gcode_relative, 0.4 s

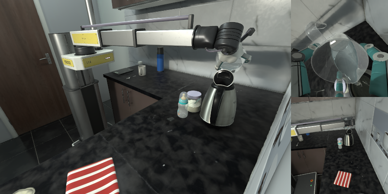R 973 223 309, -6 90 -44, 44 -37 -82, 109, tips 0 -62 147, 54 32 147, -55 32 147. Camera 1092 -535 462, -59 67 -45, 77 64 -6

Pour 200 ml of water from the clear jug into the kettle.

G91 G1 X-0.1 Y-1.7 Z8.3 A1.9 B0.4 C0.0 S93.9
